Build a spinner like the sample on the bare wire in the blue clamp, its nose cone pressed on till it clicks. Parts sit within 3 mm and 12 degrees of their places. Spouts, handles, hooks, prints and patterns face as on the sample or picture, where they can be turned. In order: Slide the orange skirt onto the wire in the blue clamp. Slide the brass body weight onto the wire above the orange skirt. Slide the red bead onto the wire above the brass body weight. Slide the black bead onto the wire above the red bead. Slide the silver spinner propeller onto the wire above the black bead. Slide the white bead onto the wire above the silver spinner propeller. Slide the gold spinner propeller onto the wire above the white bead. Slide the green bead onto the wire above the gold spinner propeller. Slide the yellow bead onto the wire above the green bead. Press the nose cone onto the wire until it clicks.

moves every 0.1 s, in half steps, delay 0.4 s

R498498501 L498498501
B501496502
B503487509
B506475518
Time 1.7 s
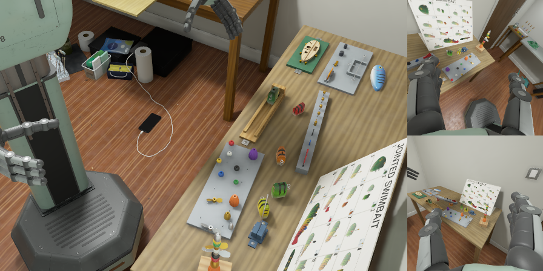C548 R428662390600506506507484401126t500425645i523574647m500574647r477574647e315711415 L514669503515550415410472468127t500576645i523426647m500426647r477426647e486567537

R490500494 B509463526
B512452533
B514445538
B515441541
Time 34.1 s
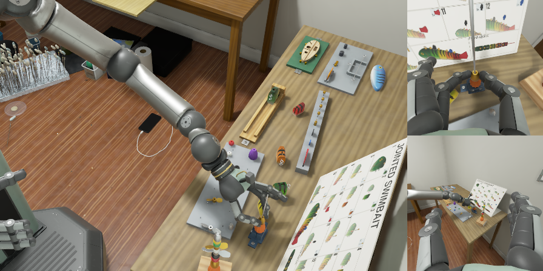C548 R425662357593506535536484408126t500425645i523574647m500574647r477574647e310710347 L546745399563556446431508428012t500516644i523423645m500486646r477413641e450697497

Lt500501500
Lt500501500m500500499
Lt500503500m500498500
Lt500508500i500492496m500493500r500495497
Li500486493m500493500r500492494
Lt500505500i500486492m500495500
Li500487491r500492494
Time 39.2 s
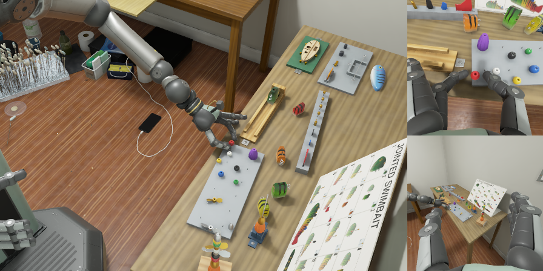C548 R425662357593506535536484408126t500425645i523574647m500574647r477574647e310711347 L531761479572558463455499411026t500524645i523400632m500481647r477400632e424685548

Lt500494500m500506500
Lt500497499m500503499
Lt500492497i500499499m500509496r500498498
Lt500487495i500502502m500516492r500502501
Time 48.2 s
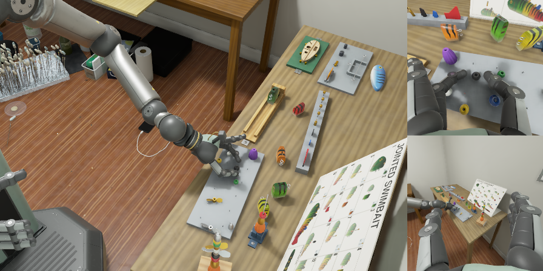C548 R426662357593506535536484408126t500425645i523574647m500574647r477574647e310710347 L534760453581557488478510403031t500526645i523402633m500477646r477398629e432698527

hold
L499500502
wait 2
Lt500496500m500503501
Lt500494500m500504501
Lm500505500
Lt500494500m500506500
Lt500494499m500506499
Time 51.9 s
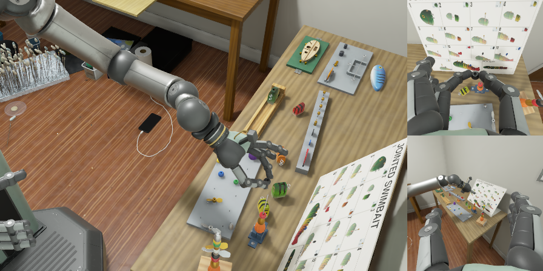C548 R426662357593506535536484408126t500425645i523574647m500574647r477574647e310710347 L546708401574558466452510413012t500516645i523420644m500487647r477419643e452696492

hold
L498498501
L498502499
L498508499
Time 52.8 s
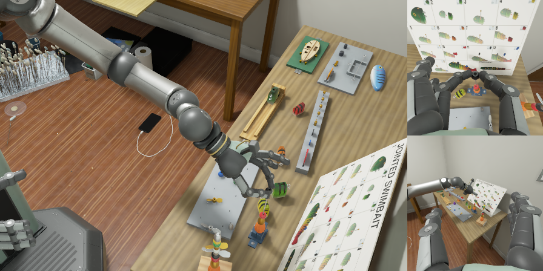C548 R425662357593506535536484408126t500425645i523574647m500574647r477574647e310710347 L546711399574558466452510413012t500516645i523420644m500487647r477420644e452696491

L498542501
L498552501e498502507
L498558501e500502506
L498554501
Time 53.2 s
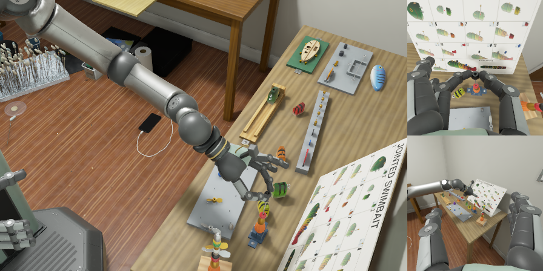C548 R425662357593506535536484408126t500425645i523574647m500574647r477574647e310710347 L546715399574558466452510413012t500516645i523420644m500487647r477420644e452697492

L498546501
L498534501
L498524501
L498514501
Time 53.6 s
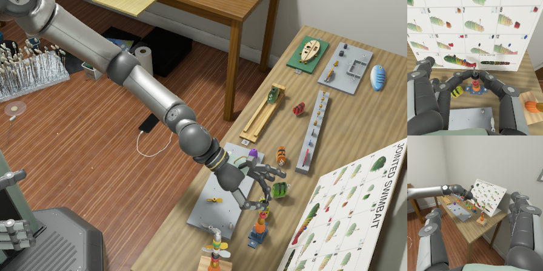C548 R425662357593506535536484408126t500425645i523574647m500574647r477574647e310711347 L546726399574558466452510413012t500516645i523420644m500487647r477420644e451697493

hold
L498500501
hold
hold
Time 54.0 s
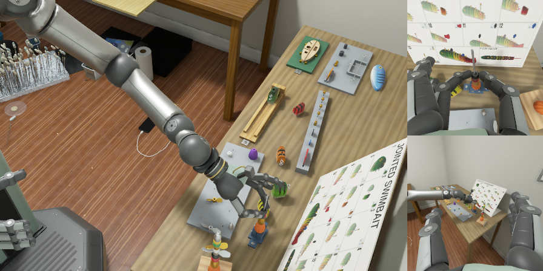C548 R425662357593506535536484408126t500425645i523574647m500574647r477574647e310711347 L546735399574558466452510413012t500516645i523420644m500487647r477420644e450699493

Lt500497499m500506498
Lt500501500m500501500
Lm500499500
Lt500501500
Lt500501500m500499500
Lt500502500
Lt500505500i500499499m500495500r500499499
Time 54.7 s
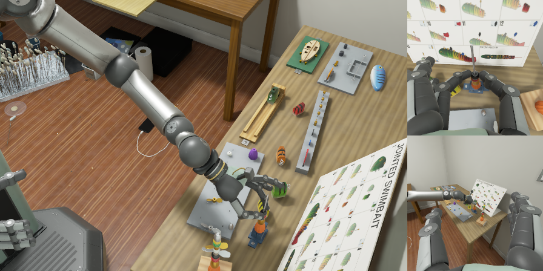C548 R425662357593506535536484408126t500425645i523574647m500574647r477574647e310711347 L546735399574558466452510413014t500517645i523420644m500485647r477420644e450699493

Lt500505500i500489494m500493499r500488493
Lt500503500i500484491m500495499r500484491
Lr500484490
Li500490493r500489492
Li500492494
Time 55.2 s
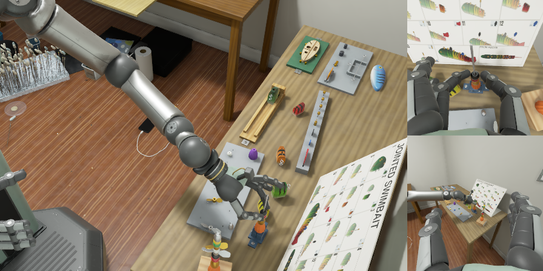C548 R425662357593506535536484408126t500425645i523574647m500574647r477574647e310711347 L546735399574558466452510413020t500520645i523420643m500482647r477420644e450699493

L489496505i500494495m500501500
L473494514i500496497r500497497
L451498519499504498500i500499499
L433506522499510498500i500497497r500497497e478506556
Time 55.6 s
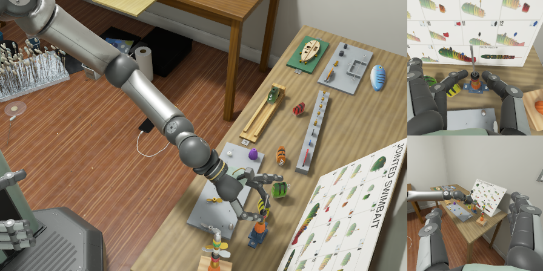C548 R425662357593506535536484408126t500425645i523574647m500574647r477574647e310711347 L546735399574558466452510413026t500522645i523403634m500479646r477402633e450699493

L424518516498520499500i500498498e475502563
L426530510497530497500i500498498r500497497e477500560
L435538503497536497500i500497497e481496553
L440540500497538497500e488492547
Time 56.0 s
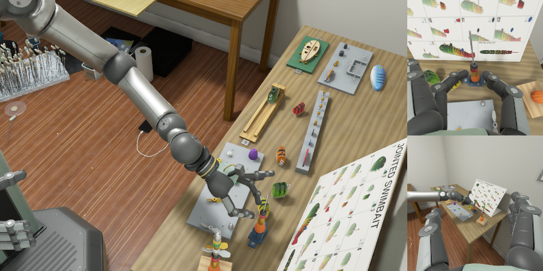C548 R425662357593506535536484408126t500425645i523574647m500574647r477574647e310711347 L539735402574557464451510414025t500522645i523399631m500480646r477401632e447700497

L444540499497538497500r500497498
L450542499499536498500
L461542502499530498500r500496496
L480536501498520499500r500498498
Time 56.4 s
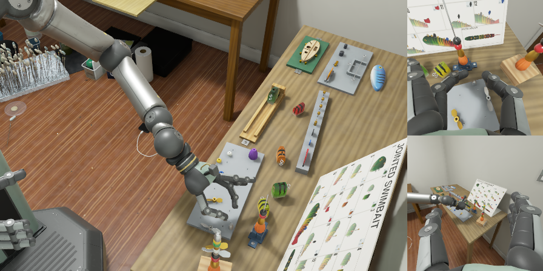C548 R425662357593506535536484408126t500425645i523574647m500574647r477574647e310710347 L522743403563555445430510429025t500522645i523399631m500480646r477401633e441699513

L490526501498512499500
L496512501
hold
hold
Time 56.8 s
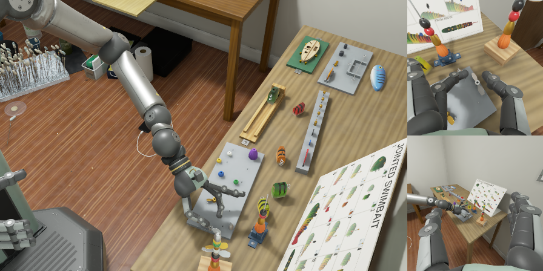C548 R425662357593506535536484408126t500425645i523574647m500574647r477574647e310710347 L513752402551553432417510445025t500522645i523399631m500480646r477398630e440698518

hold
L500508500
L500518500
L498524501
L498524501
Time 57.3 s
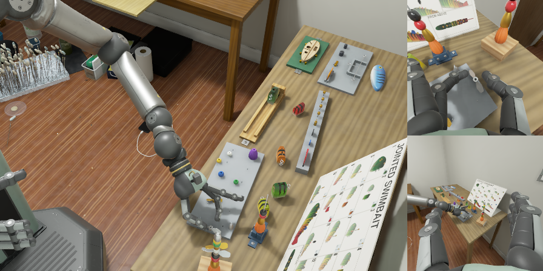C548 R425662357593506535536484408126t500425645i523574647m500574647r477574647e310710347 L513754402550553431416510447025t500522645i523399631m500480646r477398629e440699518

L498520501
L498514501
hold
hold
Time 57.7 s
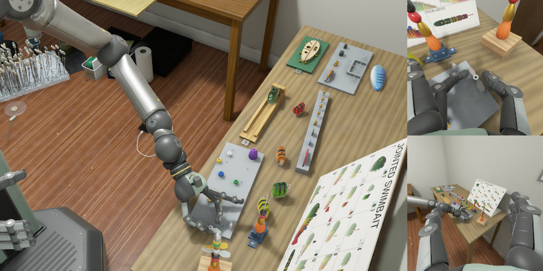C548 R426662357593506535536484408126t500425645i523574647m500574647r477574647e310710347 L513758402550553431416510447025t500522645i523399631m500480646r477398629e439700516

hold
L501498502
Lt500498500i500498498m500501501
Lt500494500m500504501
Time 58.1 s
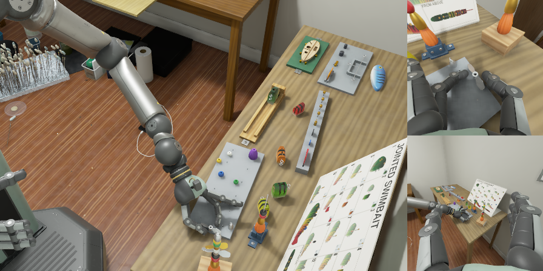C548 R425662357593506535536484408126t500425645i523574647m500574647r477574647e310710347 L513761402550553431416510447025t500522645i523399631m500480646r477398629e438701515

L498498501m500505500
Lt500494500m500506500
Lt500494500m500506500
Lt500494500m500506500
Lt500494500m500506500
Lt500498499m500503499
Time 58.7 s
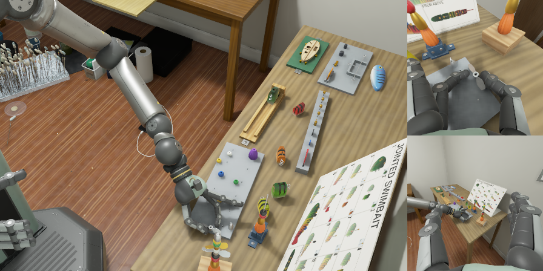C548 R425662357593506535536484408126t500425645i523574647m500574647r477574647e310710347 L513761402550553431416510447018t500518645i523400632m500482647r477398629e439701515

Lt500496498i500499499m500507497r500503503
Li500501501r500506505
Lt500494498i500502502m500508497r500506505
L498500501
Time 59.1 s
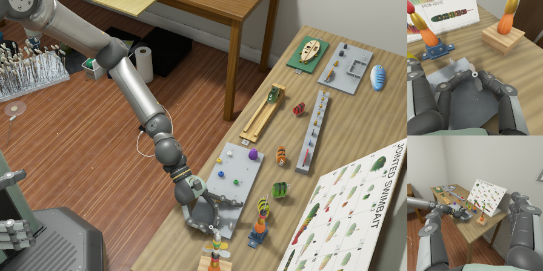C548 R425662357593506535536484408126t500425645i523574647m500574647r477574647e310710347 L513761402550553431416510447009t500514646i523400632m500487648r477398629e439701515

Li500502501m500507498r500505504
hold
hold
Li500504503
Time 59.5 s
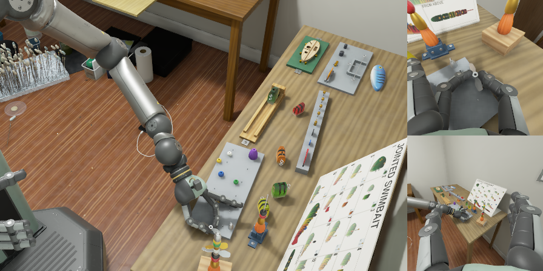C548 R425662357593506535536484408126t500425645i523574647m500574647r477574647e310710347 L513761402550553431416510447008t500514645i523402633m500488647r477402633e439701515

hold
hold
L498498501
L498484501
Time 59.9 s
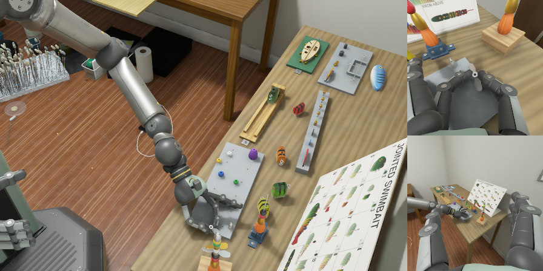C548 R425662357593506535536484408126t500425645i523574647m500574647r477574647e310710347 L513761402550552431416511447008t500513645i523404635m500488648r477403634e438701515

L500466500
L504440501e518478514
L508424500500500500500e525472516
L522410498500498500500
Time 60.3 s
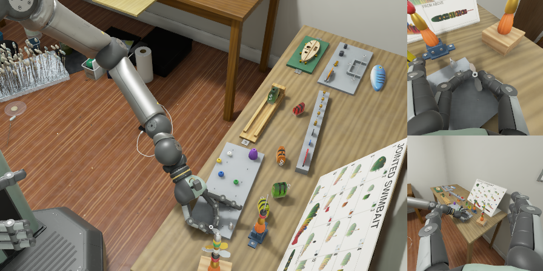C548 R425662357593506535536484408126t500425645i523574647m500574647r477574647e310710347 L513761402550553431416511447008t500513645i523408638m500488648r477403634e438701515

L534406497500494500500
L545402496500492500500
L546406494500492500500
L550404495500490500500e538472479
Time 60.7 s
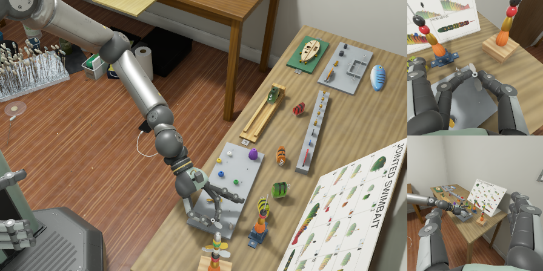C548 R425662357593506535536484408126t500425645i523574647m500574647r477574647e310710347 L515750402550553431416510447008t500513645i523408638m500488648r477406636e441697518

L551406497500490500500
L555410497500490500500
L559422495500490500500
L562448493500492500500
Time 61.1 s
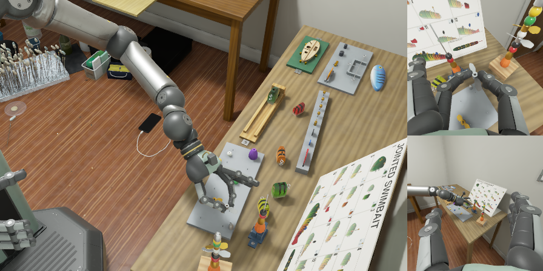C548 R426662357593506535536484408126t500425645i523574647m500574647r477574647e310710347 L524730401554553434419510442008t500513645i523408638m500488648r477406636e448692517

L559478495500494500500
L541504497
L518518499
L504514501
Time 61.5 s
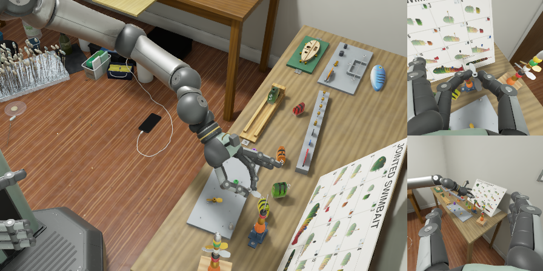C548 R425662357593506535536484408126t500425645i523574647m500574647r477574647e310710347 L538709400559553439424510436008t500513645i523408638m500488648r477406636e457686509

hold
hold
hold
L498504501
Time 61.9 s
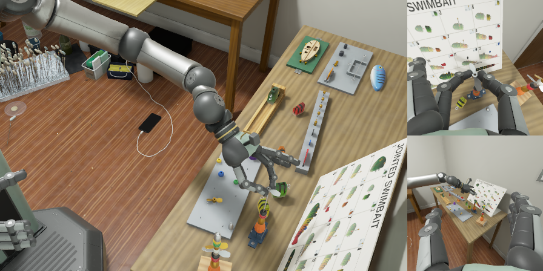C548 R426662357593506535536484408126t500425645i523574647m500574647r477574647e310710347 L546711400560553440425510434008t500513645i523408638m500488648r477406636e458686505

L498510499
L498512499
L498512501e501500498
L499512502e502498499
